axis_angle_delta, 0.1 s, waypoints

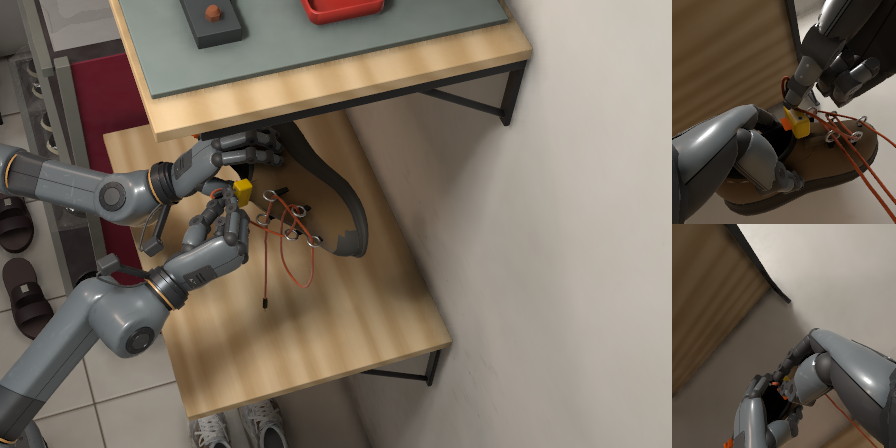R 584 -105 336, 53 84 10, 78 -53 33, 0, tips 9 38 122, 24 47 122, 6 45 63, -14 42 57. L 658 -56 304, 95 -27 -18, -19 0 -98, 58, tips 18 -9 124, 27 -81 125, 6 -85 125, -16 -88 121. Camera 324 -1005 1558, 25 53 -81, 93 -36 5

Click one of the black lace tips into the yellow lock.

right position: 0.2 0.1 0.0; rotation: -0.77 0.35 -0.53 0.1; gripper: 0.1; thumb: 1.0 1.8 -0.6; index: -0.1 -1.4 -0.8; middle: 0.0 0.0 0.0; ring: 0.0 -0.1 0.1
left position: -0.4 -0.1 0.2; rotation: -0.05 -0.36 -0.93 1.0; gripper: 4.4; thumb: 0.5 -5.1 -1.7; index: 0.0 2.8 -0.6; middle: 0.0 1.5 -0.3; ring: -0.6 0.6 0.0
